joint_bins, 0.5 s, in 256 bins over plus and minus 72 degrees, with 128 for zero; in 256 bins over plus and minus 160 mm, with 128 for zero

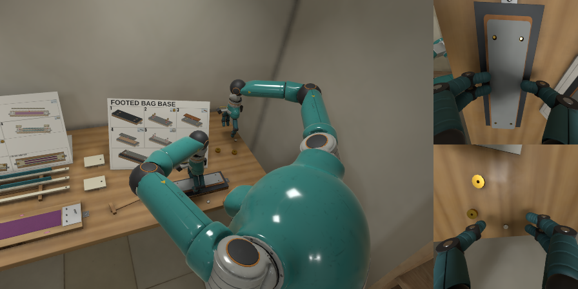R joints 73 83 -70 86 -85 76 -129, 482 -454 888, 0 -1 -100, 85 -52 1, 68, tips 0 -43 146, 12 42 146, -12 41 147. L joints 97 13 -86 78 -93 77 54, 409 -107 835, -2 1 -100, 86 -51 -2, 44, tips 0 31 130, 12 -30 131, -12 -30 131. Torso joints 469. Base. Camera -6 478 1700, 38 -65 -66, -79 -60 14

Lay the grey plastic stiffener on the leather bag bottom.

128 128 128 128 128 128 128 139 128 128 128 128 128 128 128 128 128 127 128 128 128 128 127 128 60 128 133 130 128 125 129 128 125 129 128 128 128 128
